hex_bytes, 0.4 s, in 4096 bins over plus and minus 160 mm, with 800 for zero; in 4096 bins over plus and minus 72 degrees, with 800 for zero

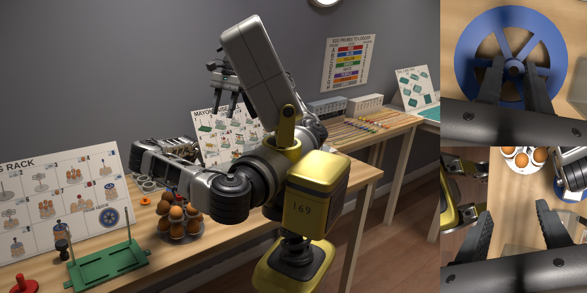R 8 344 1034, -21 94 -26, -78 0 62, 51. L -144 681 1142, -15 95 27, 87 0 49, 23. Base. Camera 1617, 0 41 91, 100 0 0

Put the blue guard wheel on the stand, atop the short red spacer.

80080080080080080089C70A7443587EC80484BFDF800800800
